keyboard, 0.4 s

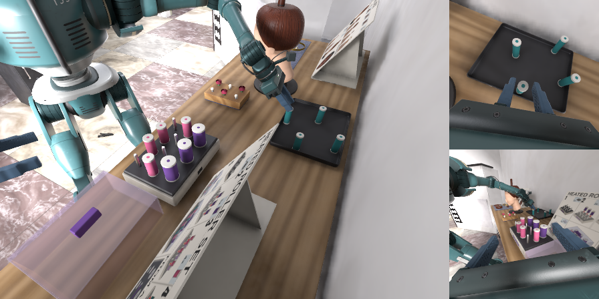R -383 335 315, 79 9 60, 60 -21 -77, 110. L 218 467 651, 64 74 -21, -30 0 -95, 34. Base. Camera 550, 0 73 69, 100 0 0

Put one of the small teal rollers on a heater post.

L> d5 f24 s2 x8
